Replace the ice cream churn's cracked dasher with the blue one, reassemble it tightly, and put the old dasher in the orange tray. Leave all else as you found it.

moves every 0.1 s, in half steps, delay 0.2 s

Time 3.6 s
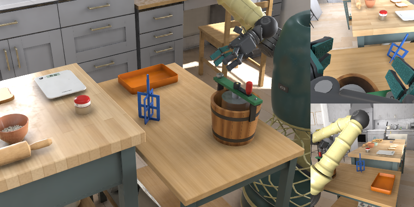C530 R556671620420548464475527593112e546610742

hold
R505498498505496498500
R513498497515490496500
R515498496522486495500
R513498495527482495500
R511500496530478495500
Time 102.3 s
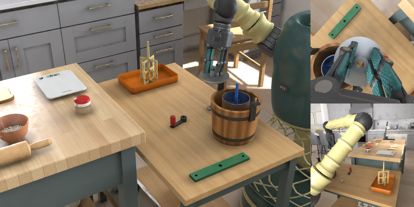C530 R558671613482594473417500555030e545611746

R565536512
R537536507500498500500
R514522503
hold
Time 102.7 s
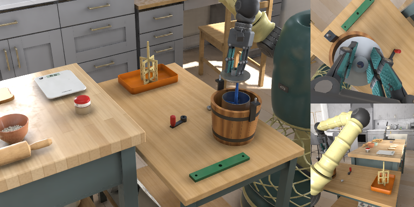C530 R572676616482595473416500554030e548608745

R502500501501500498500
hold
R500502500
R500512500e493508496
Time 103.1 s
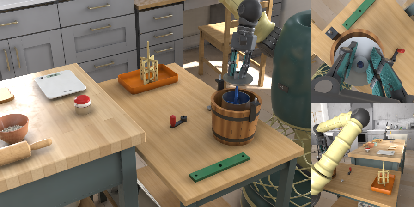C530 R573678616483595473416500554030e548608745

R500524500
R500528500
R502528501
R501538503
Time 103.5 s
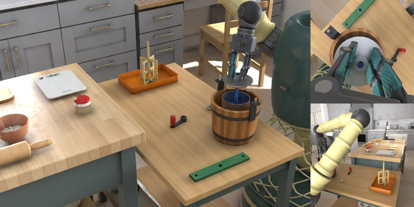C530 R573683616483595473416500554030e546610744

R499552502
R500556500
R503552499
R502540501
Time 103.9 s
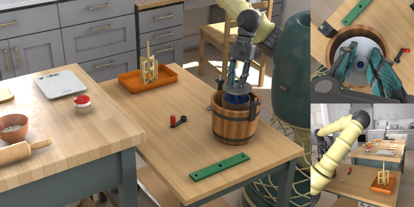C530 R573693616483595473416500554030e544612742

R502528501
R502514501
hold
hold
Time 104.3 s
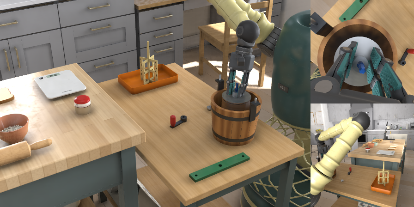C530 R573699616483595473416500554031e543613741

R500502500500500500519
hold
hold
hold
